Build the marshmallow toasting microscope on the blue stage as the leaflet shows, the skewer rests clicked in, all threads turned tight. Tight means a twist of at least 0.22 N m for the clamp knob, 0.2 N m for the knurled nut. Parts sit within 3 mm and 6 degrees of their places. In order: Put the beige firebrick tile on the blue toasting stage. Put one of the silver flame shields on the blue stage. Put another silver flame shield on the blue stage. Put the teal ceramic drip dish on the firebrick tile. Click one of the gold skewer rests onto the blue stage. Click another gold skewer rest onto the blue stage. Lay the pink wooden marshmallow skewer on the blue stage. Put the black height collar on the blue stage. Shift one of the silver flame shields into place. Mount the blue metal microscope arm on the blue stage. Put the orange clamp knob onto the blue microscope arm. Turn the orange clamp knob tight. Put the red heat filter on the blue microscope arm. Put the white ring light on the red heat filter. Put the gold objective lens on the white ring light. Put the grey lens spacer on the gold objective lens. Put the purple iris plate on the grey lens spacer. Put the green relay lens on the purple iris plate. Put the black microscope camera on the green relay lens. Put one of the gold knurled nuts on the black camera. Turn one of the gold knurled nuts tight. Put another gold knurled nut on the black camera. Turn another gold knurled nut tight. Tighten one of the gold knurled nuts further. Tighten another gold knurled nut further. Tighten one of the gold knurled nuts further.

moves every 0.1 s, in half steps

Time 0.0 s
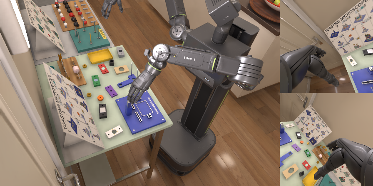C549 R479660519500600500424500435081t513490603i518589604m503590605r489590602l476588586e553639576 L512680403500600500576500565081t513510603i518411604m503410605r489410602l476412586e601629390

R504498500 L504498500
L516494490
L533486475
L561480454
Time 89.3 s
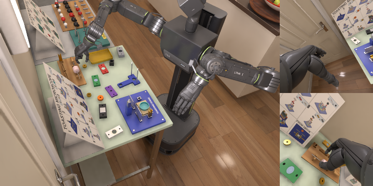C549 R432724498500600500409500458018t513518604i512560605m506537562r491534555l482533550e474678581 L558685396500600500573500568081t513510603i518411604m503410605r489410602l476412586e648665416

R384506589e504542534
R384504591e505534526
R384504591e501518512
R386504589
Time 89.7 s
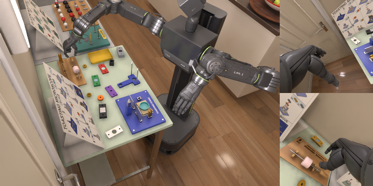C549 R413725512501600500409501458018t513518604i512560605m506537562r491534555l482533550e474684586 L558685396500600500573500568081t513510603i518411604m503410605r489410602l476412586e648665416

R388508587
R390514583
R409530570
R438550547
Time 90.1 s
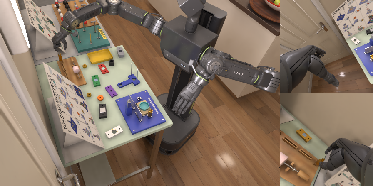C549 R396728525501600500409501458018t513518604i512560605m506537562r491534555l482533550e473685585 L558685396500600500573500568081t513510603i518411604m503410605r489410602l476412586e648665416

R467554524
R486538509
hold
hold
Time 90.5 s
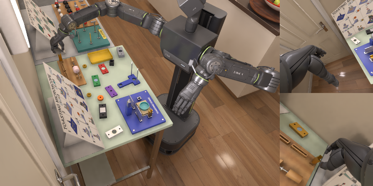C549 R391735528500600500409500458018t513518604i512560605m506537562r491534555l482533550e472687583 L558685396500600500573500568081t513510603i518411604m503410605r489410602l476412586e648665416

hold
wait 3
R506496496
hold
hold
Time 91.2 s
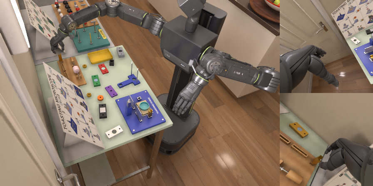C549 R392735528500600500409500458018t513518604i512560605m506537562r491534555l482533550e472687583 L558685396500600500573500568081t513510603i518411604m503410605r489410602l476412586e648665416

hold
hold
R502516500
R502532498500500498500
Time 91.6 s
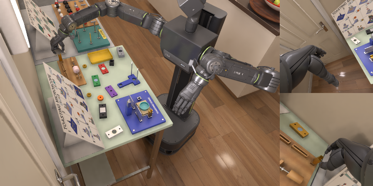C549 R392736528500600500409500458018t513518604i512560605m506537562r491534555l482533550e472687583 L558685396500600500573500568081t513510603i518411604m503410605r489410602l476412586e648665416

R502546498
R502546498
R502534500
hold
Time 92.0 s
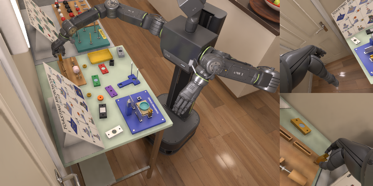C549 R392743527501600500409501458018t513518604i512560605m506537562r491534555l482533550e472689582 L558685396500600500573500568081t513510603i518411604m503410605r489410602l476412586e648665416

hold
hold
hold
Rt499502500i500498500
Rt499505500i500496500
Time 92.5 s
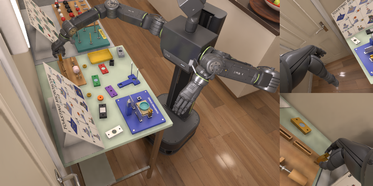C549 R392744527501600500409501458017t512519604i512559605m506537562r491534555l482533550e472690582 L558685396500600500573500568081t513510603i518411604m503410605r489410602l476412586e648665416

Rt500505500i500495500
R504498500t500504500i500495500
Rt500504500i500495500
Rt500504500i500495500
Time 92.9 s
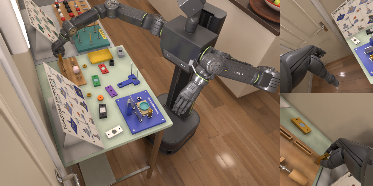C549 R392744527501600500409501458008t512524604i513554605m506537562r491534555l482533550e472690583 L558685396500600500573500568081t513510603i518411604m503410605r489410602l476412586e648665416

Rt500504500i500495500
Rt500501500i500498500
Rt501507498i501492497m500500499r500500499
Rt502514495i503486494m500500497r500500498l501500498
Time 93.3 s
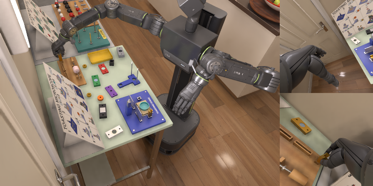C549 R392744527501600500409501458006t513525604i513552605m506537562r491534555l482533550e472690583 L558685396500600500573500568081t513510603i518411604m503410605r489410602l476412586e648665416

Rt502517494i503483493
R502488500m500500497r500500498
R502478500t502517494m500500497r500500498l501500498
R502468500r500500498
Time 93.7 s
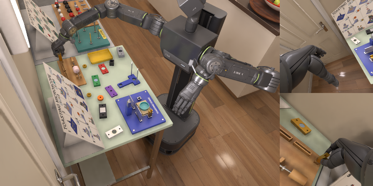C549 R392742527501600500409501458005t513526604i513551605m506537558r491534552l483533547e472689583 L558685396500600500573500568081t513510603i518411604m503410605r489410602l476412586e648665416

R502458500m500500497r500500498l500500498
R506440498
R514426495m500500498r500500498l500500498
R541426478m500500498r500500498
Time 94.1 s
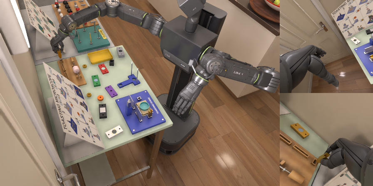C549 R393733527501600500409501458005t513526604i513551605m506537555r492534550l482533545e472688583 L558685396500600500573500568081t513510603i518411604m503410605r489410602l476412586e648665416

R572436459
R601458443m500501498r500501498l500501499e515488527
R617478434
R627492430
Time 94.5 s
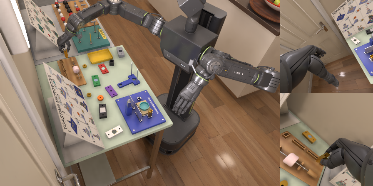C549 R407727518500600500409500458006t513526604i513551605m506538553r492535548l482534544e475686587 L558685396500600500573500568081t513510603i518411604m503410605r489410602l476412586e648665416

R632500428
R632502426r500501499l500501499
R632504426
R632504424e491478476
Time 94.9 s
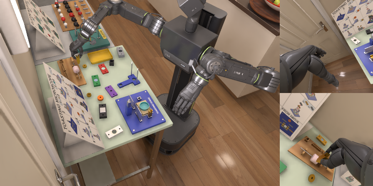C549 R427727506500600500409500458006t513526604i513551605m506538553r492536547l482535543e475686588 L558685396500600500573500568081t513510603i518411604m503410605r489410602l476412586e648665416

R634504424e488470463
R634502426e486464453
R634504426e483466441
R632504428e483460429
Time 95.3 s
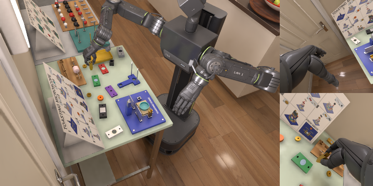C549 R448728494500600500409500458006t513526604i513551605m506538553r492536547l482535543e473681582 L558685396500600500573500568081t513510603i518411604m503410605r489410602l476412586e648665416

R632504426e486446415
R632504426e493432402
R634504426e505414388
R632504428e522400375
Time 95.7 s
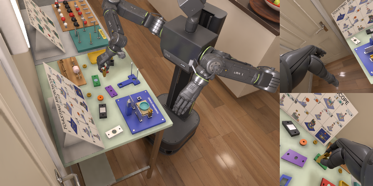C549 R468729482500600500409500458006t513526604i513551605m506538553r492536547l482535543e471671568 L558685396500600500573500568081t513510603i518411604m503410605r489410602l476412586e648665416

R632502428e536398366
R630502428e551404360
R629502430e567410359
R629504430e575426359
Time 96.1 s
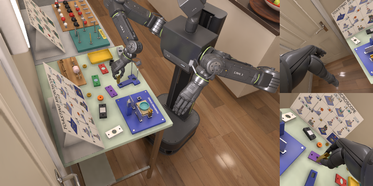C549 R489729470500600500409500458006t513526604i513551605m506538553r492536547l482535543e478656546 L559685396500600500573500568081t513510603i518411604m503410605r489410602l476412586e648665416

R629502430e589432364
R630504428e590452370
R625504430e586472380
R609512441e569494397
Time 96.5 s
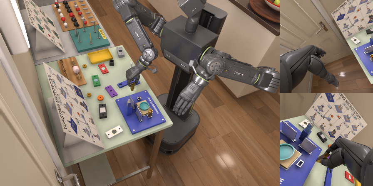C549 R509730459500600500409500458006t513526604i513551605m506538553r492536547l482535543e492646524 L559685396500600500573500568081t513510603i518411604m503410605r489410602l476412586e648665416

R584520456e552506418
R551518474
hold
hold
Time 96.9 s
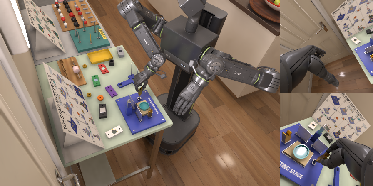C549 R517733454501600500409501458006t513526604i513551605m506538553r492536547l482535543e499647514 L559685396500600500573500568081t513510603i518411604m503410605r489410602l476412586e648665416

hold
hold
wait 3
R498500506
hold
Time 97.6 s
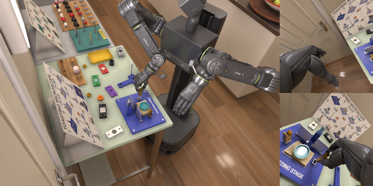C549 R517733454501600500409501458006t513526604i513551605m506538553r492536547l482535543e499647514 L559685396500600500573500568081t513510603i518411604m503410605r489410602l476412586e648665416

hold
hold
hold
R498508502
R498518502500502502500
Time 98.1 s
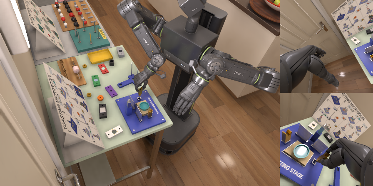C549 R517733454501600500409501458006t513526604i513551605m506538553r492536547l482535543e499647514 L559685396500600500573500568081t513510603i518411604m503410605r489410602l476412586e648665416

R498526502
R500528502502502502500
R500524504502502502500
R500520504
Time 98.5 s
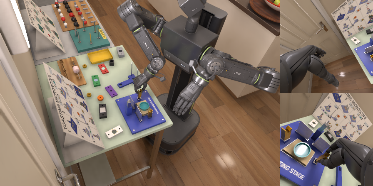C549 R517737454500600501409500459006t513526604i513551605m506538553r492536547l482535543e499650511 L559685396500600500573500568081t513510603i518411604m503410605r489410602l476412586e648665416

R500516504
R500516502
hold
hold
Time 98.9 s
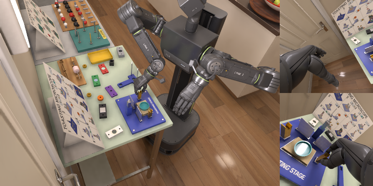C549 R517740454499600501409500459006t513526604i513551605m506538553r492536547l482535543e499651509 L559685396500600500573500568081t513510603i518411604m503410605r489410602l476412586e648665416

hold
hold
Rt502521492i504480492
R500500504t504534483i507468482m500500501
R500506504t506540475i509462474
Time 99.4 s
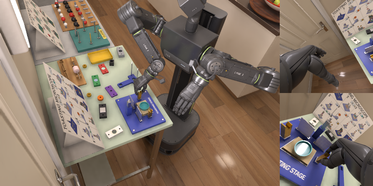C549 R517741454499600501409500459005t512527604i513551605m506538553r492536547l482535543e499651509 L559685396500600500573500568081t513510603i518411604m503410605r489410602l476412586e648665416

R500514504
R500520502t506540475i509461473m500500499
R500520502i509460472
R500518502
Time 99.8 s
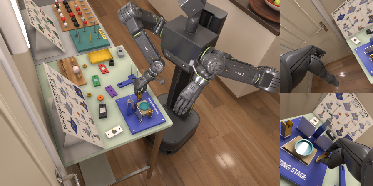C549 R517742454499600501409500459003t512529603i513552605m506538553r492536547l482535543e499652508 L559685396500600500573500568081t513510603i518411604m503410605r489410602l476412586e648665416

hold
hold
hold
R498508502
R498500502
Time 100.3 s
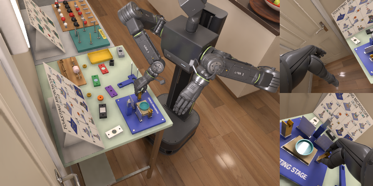C549 R517742454499600501409499459003t512529603i513552605m506538552r492536547l482535543e499653508 L559685396500600500573500568081t513510603i518411604m503410605r489410602l476412586e647665416

R498494502
R498490502e504490506
R498490502
R498490502
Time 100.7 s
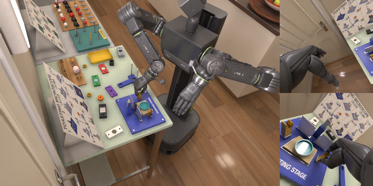C549 R517742454500600501409500459004t512529603i513552605m506538552r492536547l482535543e499652508 L559685396500600500573500568081t513510603i518411604m503410605r489410602l476412586e648665416

hold
hold
Rt505531484i507467482
Rt501512496i502488496
Rt500499500i500501500
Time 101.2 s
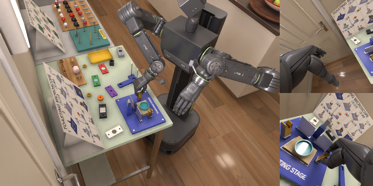C549 R517742454499600501409500459006t512527604i513552605m506538552r492536547l482535543e499651509 L559685396500600500573500568081t513510603i518411604m503410605r489410602l476412586e648665416

Ri500502500
Rt500500499i500502500
Rt500500499i500502500
Rt500494500i500506500m500500502r500500501l500500501
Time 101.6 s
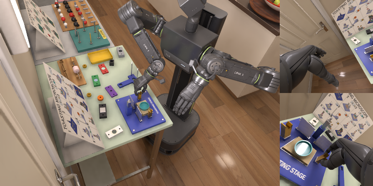C549 R517741454499600501409500459010t512524604i513555605m506538552r492536547l482535543e499651509 L559685396500600500573500568081t513510603i518411604m503410605r489410602l476412586e648665416

Rt501493500m500499505r500498503l501498502
Rt501494501i500503500r500499505l501498504
Rt500498501m499500505r500499503l500499503
R500494504m499500505r500500502
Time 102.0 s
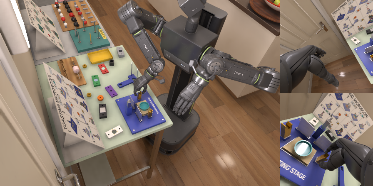C549 R517741454499600501409500459018t513518605i513559605m505537558r492534551l482533547e499651509 L559685396500600500573500568081t513510603i518411604m503410605r489410602l476412586e648665416

R500474504t500501500r500500502l500500501
R500450504i499500500m500500503l500500501
R500432504r500500502l500500501
R500428504m500500501r500500502l500500501
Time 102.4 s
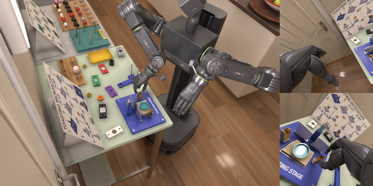C549 R517734454499600501409500459017t513519604i512560605m505537562r492534554l482533548e499648512 L559685396500600500573500568081t513510603i518411604m503410605r489410602l476412586e648665416

R502448502r500500502l501500502
R500470502l501500502
hold
hold
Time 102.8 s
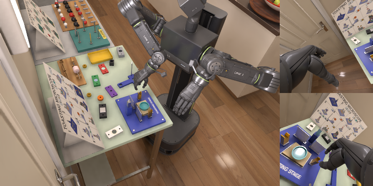C549 R517729454499600501409500459017t513519604i512560605m505537562r492534555l482533550e499646515 L559685396500600500573500568081t513510603i518411604m503410605r489410602l476412586e648665416

hold
hold
B500502496
B501508484
B503516467
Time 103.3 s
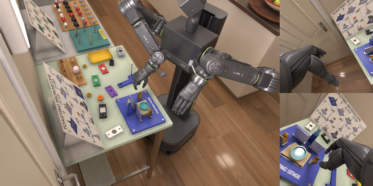C549 R516728455499600501408500461017t513519604i512560605m505537562r492534555l482533550e500646516 L557685396500600500575500567081t513510603i518411604m503410605r489410602l476412586e646665414

B505523451
R502500498 B507529440
B507532433
B507532433
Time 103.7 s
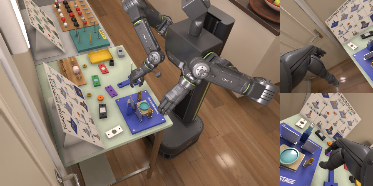C549 R511729458500600501403500477017t513519604i512560605m505537562r492534555l482533550e505646522 L541685393500600500585500553081t513510603i518411604m503410605r489410602l476412586e633665397

B507529438
B506525448
B504518462
B502510480
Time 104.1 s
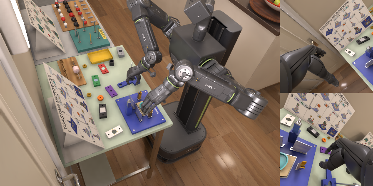C549 R507729462500600501400500492017t513519604i512560605m505537562r492534555l482533550e510646526 L526685393500600500592500540081t513510603i518411604m503410605r489410602l476412586e617665383

hold
hold
hold
hold
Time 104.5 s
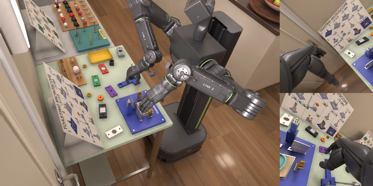C549 R506728463500600501400500493017t513519604i512560605m505537562r492534555l482533550e511646526 L526685394500600500592500539081t513510603i518411604m503410605r489410602l476412586e616665382

hold
hold
hold
hold
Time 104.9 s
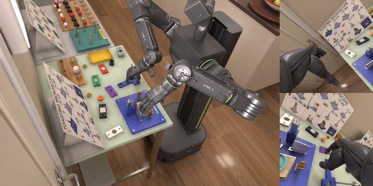C549 R507729462500600501400500493017t513519604i512560605m505537562r492534555l482533550e511646526 L526685393500600500592500539081t513510603i518411604m503410605r489410602l476412586e616665382

Rt500499500i500502500m500500501
Rt500492501i501510501m500501511
Rt500482501i504520501m499513530
Rt500475499i504521500m499539539
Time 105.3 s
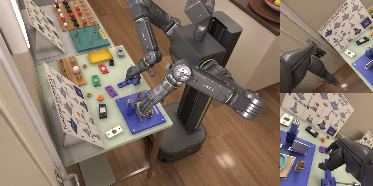C549 R507729462500600501400500493031t512511605i514570607m505538576r492534555l482533550e511646526 L526685393500600500592500539081t513510603i518411604m503410605r489410602l476412586e616665382

Rt500479498i505519498m501549530
Rt500487498i504511498m501535512
Rm501520501
hold
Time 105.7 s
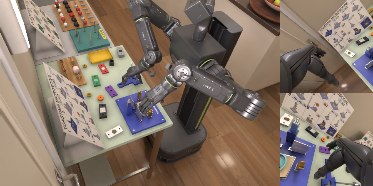C549 R507729462500600501400500493081t512490603i519589604m505585606r492534555l482533550e511646526 L526685393500600500592500539081t513510603i518411604m503410605r489410602l476412586e616665382

hold
R497498505t500502501i501499501m500500499
R478498517500498500500t500510501i501494501m500494500
R454498535500494500500t500511501i500488501m500488500e483502547
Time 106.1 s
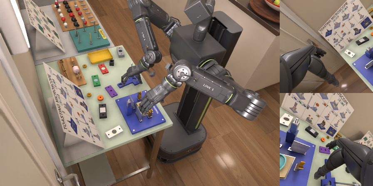C549 R506728463500600501400500493081t512492604i520586605m505587605r492534555l482533550e511646527 L526685393500600500592500539081t513510603i518411604m503410605r489410602l476412586e616665382

R423502555499492498500t500511500i500488500m500487500e479502574
R401506571499490498500t500507500i500490499m500488500e472508592
R388510579499488498500t500504499i500490500m500488500e469518604
R383512582500488500500t500504499i500488500m500488500e462538612
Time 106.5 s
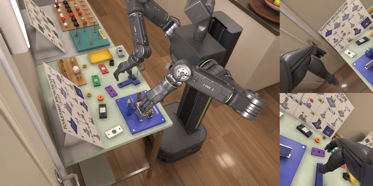C549 R492729472501600501401501488054t513504605i520571605m505571605r492534555l482533550e506647540 L526685393500600500592500539081t513510603i518411604m503410605r489410602l476412586e616665382

R381514583500488500500t500509500i500489500m500489500e456560621
R381516583498488501500t500510500i500495500m500495500e453584626
R380516586498488501500t500510500i500497500m500496500e461594623
R380516586500488500500t500502499i500497499m500497499e471598616
